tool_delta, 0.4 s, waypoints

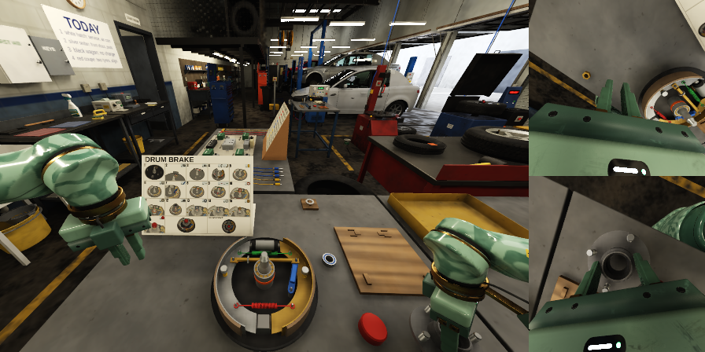R 376 450 140, 20 94 -28, -81 0 -59, 57. L -272 326 230, 0 100 1, 89 0 46, 16. Base. Head 0 31. Camera 1395, 0 51 86, 100 0 0

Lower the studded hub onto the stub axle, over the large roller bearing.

R442564400518501454491 L500499500 B500500500
